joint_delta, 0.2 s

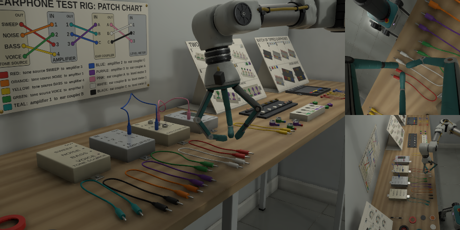R joints 100 53 -95 125 102 -91 73, 454 -185 40, -22 0 -98, 98 -1 -22, 21, tips 0 -18 167, 15 8 167, -15 9 167. Torso joints 260. Base. Camera 68 509 318, 62 -75 -25, -77 -64 0

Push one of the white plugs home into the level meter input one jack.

R496497498502495502494501t500500500i500500500m500500500 B500500500
